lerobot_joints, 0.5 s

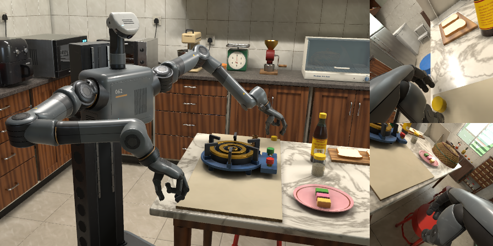R joints 32 78 -31 116 85 -56 -4, 564 -250 123, 0 0 -100, 71 70 0, 30, tips 17 23 123, 26 70 125, 6 70 124, -13 40 66. L joints 71 114 -116 94 63 -22 71, 417 724 56, 1 0 -100, -68 -73 0, 56, tips 17 -10 123, 27 -83 124, 6 -83 125, -13 -40 66. Torso joints 560. Base. Camera 1270 -1042 681, -61 74 -29, 77 64 2
{"right_j1.pos": 31.8, "right_j2.pos": 77.7, "right_j3.pos": -31.0, "right_j4.pos": 116.2, "right_j5.pos": 84.7, "right_j6.pos": -56.4, "right_j7.pos": -3.9, "right_grip.pos": 31, "right_thumb_x.pos": 16.6, "right_thumb_y.pos": 23.3, "right_thumb_z.pos": 123.2, "right_index_x.pos": 25.6, "right_index_y.pos": 69.7, "right_index_z.pos": 124.9, "right_middle_x.pos": 5.6, "right_middle_y.pos": 70.3, "right_middle_z.pos": 124.4, "right_ring_x.pos": -13.1, "right_ring_y.pos": 40.4, "right_ring_z.pos": 66.4, "left_j1.pos": 70.8, "left_j2.pos": 114.2, "left_j3.pos": -115.9, "left_j4.pos": 94.2, "left_j5.pos": 62.8, "left_j6.pos": -21.8, "left_j7.pos": 70.6, "left_grip.pos": 59, "left_thumb_x.pos": 16.6, "left_thumb_y.pos": -10.3, "left_thumb_z.pos": 123.2, "left_index_x.pos": 26.8, "left_index_y.pos": -82.9, "left_index_z.pos": 124.4, "left_middle_x.pos": 5.6, "left_middle_y.pos": -83.4, "left_middle_z.pos": 124.6, "left_ring_x.pos": -13.1, "left_ring_y.pos": -40.0, "left_ring_z.pos": 66.4, "t1.pos": 559.9, "forward.pos": 0.0, "left.pos": 0.0, "turn_left.pos": 0.0}

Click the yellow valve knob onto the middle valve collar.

{"right_j1.pos": 31.8, "right_j2.pos": 77.8, "right_j3.pos": -31.0, "right_j4.pos": 116.2, "right_j5.pos": 84.7, "right_j6.pos": -56.4, "right_j7.pos": -4.0, "right_grip.pos": 32, "right_thumb_x.pos": 16.5, "right_thumb_y.pos": 23.3, "right_thumb_z.pos": 123.2, "right_index_x.pos": 25.6, "right_index_y.pos": 69.6, "right_index_z.pos": 124.9, "right_middle_x.pos": 5.6, "right_middle_y.pos": 70.3, "right_middle_z.pos": 124.4, "right_ring_x.pos": -13.3, "right_ring_y.pos": 40.4, "right_ring_z.pos": 66.5, "left_j1.pos": 68.3, "left_j2.pos": 111.6, "left_j3.pos": -117.7, "left_j4.pos": 92.3, "left_j5.pos": 58.3, "left_j6.pos": -18.5, "left_j7.pos": 77.1, "left_grip.pos": 30, "left_thumb_x.pos": 16.6, "left_thumb_y.pos": -25.5, "left_thumb_z.pos": 123.3, "left_index_x.pos": 25.6, "left_index_y.pos": -67.8, "left_index_z.pos": 124.5, "left_middle_x.pos": 5.6, "left_middle_y.pos": -68.3, "left_middle_z.pos": 124.6, "left_ring_x.pos": -13.3, "left_ring_y.pos": -40.0, "left_ring_z.pos": 65.8, "t1.pos": 559.9, "forward.pos": 0.0, "left.pos": 0.0, "turn_left.pos": 0.0}
